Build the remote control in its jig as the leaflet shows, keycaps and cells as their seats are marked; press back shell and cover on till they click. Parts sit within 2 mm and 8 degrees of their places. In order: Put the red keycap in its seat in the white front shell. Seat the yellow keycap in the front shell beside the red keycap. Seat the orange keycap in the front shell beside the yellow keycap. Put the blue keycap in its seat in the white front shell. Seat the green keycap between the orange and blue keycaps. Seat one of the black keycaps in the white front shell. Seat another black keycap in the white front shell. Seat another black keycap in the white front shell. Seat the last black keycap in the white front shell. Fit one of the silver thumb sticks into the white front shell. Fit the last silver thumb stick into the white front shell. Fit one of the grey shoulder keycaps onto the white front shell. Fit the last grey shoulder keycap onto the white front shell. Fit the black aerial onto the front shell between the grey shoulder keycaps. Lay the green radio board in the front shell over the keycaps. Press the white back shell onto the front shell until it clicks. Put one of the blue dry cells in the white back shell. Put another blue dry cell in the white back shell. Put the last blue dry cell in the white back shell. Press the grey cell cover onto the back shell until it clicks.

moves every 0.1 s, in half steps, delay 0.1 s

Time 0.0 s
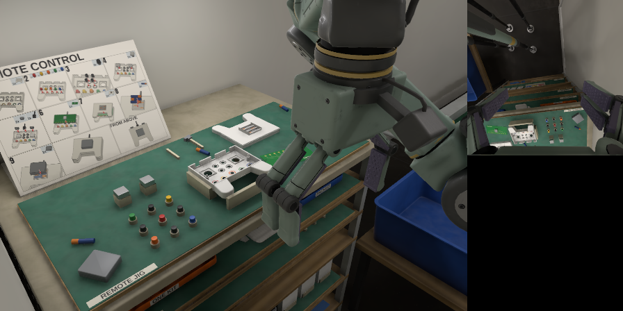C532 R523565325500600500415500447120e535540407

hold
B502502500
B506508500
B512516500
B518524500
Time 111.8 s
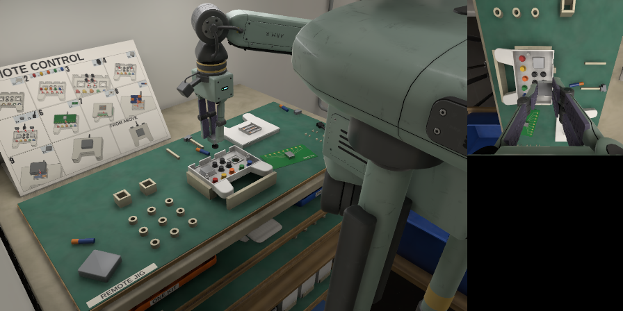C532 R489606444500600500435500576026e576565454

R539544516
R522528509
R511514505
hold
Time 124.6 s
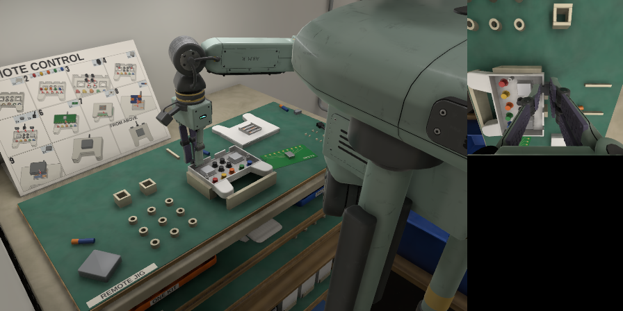C532 R474620440500600500435500576016e562570459

R500512500500500500510
R500510500500500500503
R500500500
R502484501
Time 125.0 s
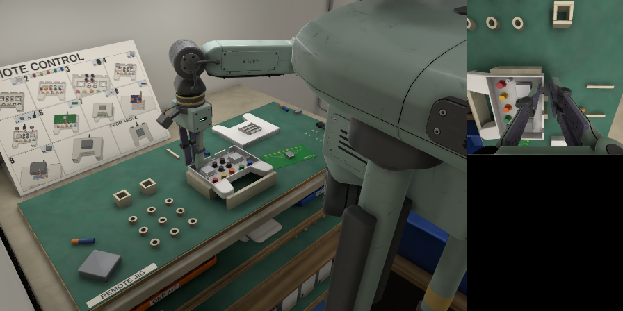C532 R474622440500600500435500576019e562571459

R505470507500500500505
R525470530
R547480554500502500500
R565490573500504500500
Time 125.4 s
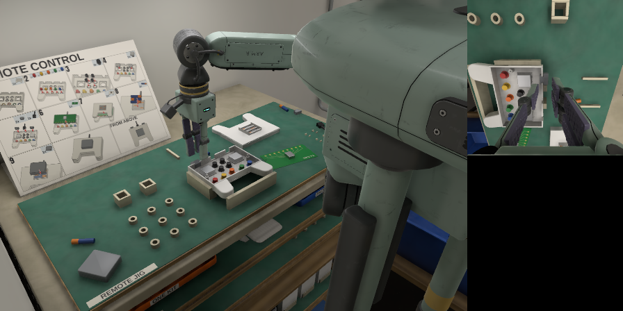C532 R478617444500600500435500576024e564570458

R569496578e575500478
R574500582500502500500e574486471
R575502585500502500500e567492472
R573504584500504500500
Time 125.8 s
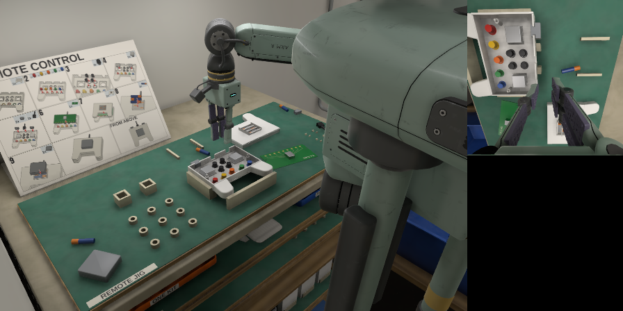C532 R493616461500600499436500577024e580570454

R573508584
R572510581503502499500
R572512581503502499500
R574512582
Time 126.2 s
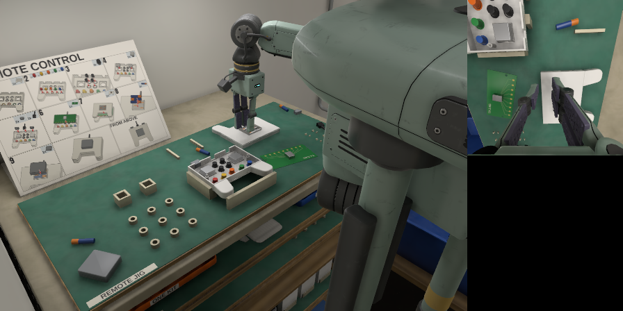C532 R508618479499600500438500578024e591572450

R572510581501504498500
R572510581
R573510584
R572510581502502501500
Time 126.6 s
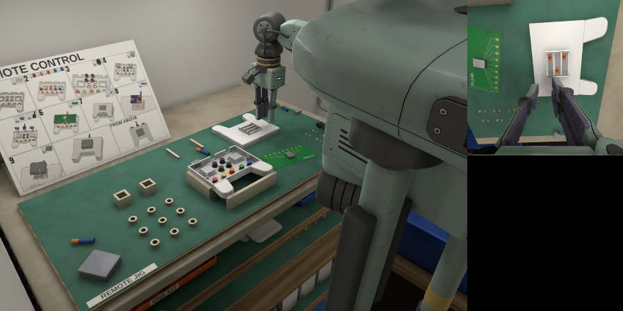C532 R523620497500600499440501580024e596575447

R570510580502504501500
R568512580
R568512580501502498500
R559508571501502498500
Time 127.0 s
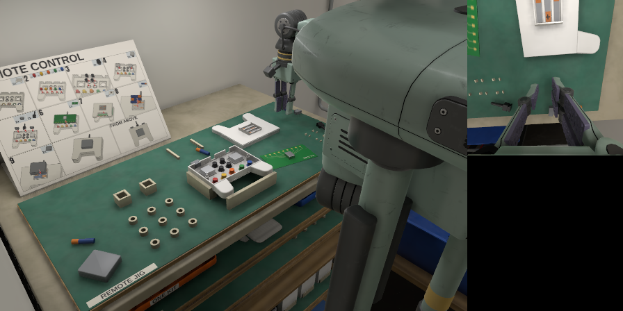C532 R538622514499600499441500581024e597577447

R553508561503502499500
R536508544
R522508528
R509506513
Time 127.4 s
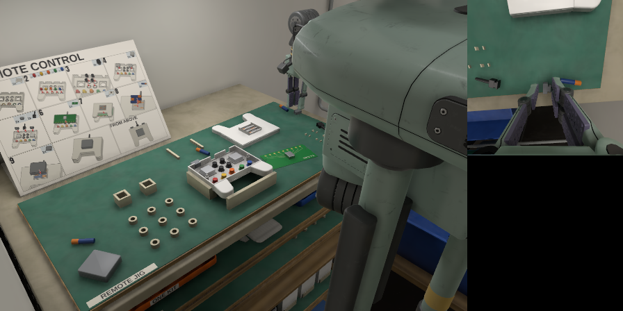C532 R548624525499600499442500581024e594578449

hold
hold
hold
hold
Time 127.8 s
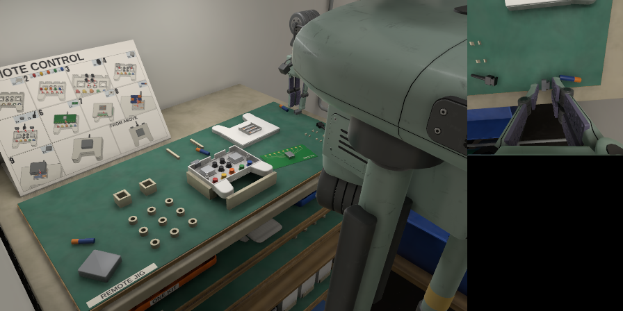C532 R549625526500600500442500581024e594579449

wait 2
R499506502500502500500
R501514503
R502520501
R501518498
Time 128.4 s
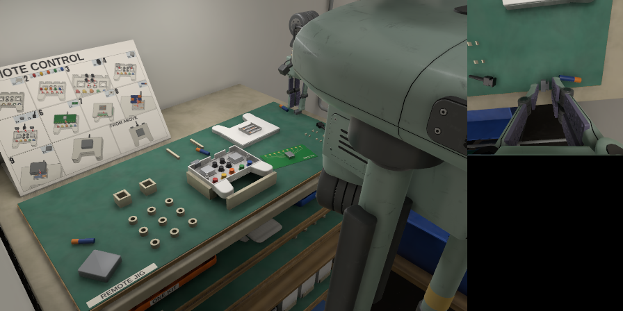C532 R549626527500600500443500582024e594579449

R500514500
R500508500500502500487
R500506500
R500502500
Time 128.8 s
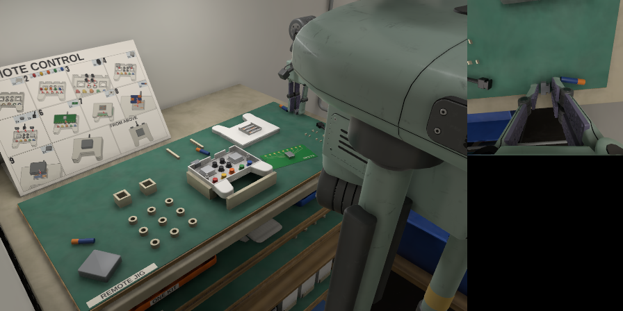C532 R549629527500600500443500582023e594581449

hold
hold
R500500500500500500494
R500496500
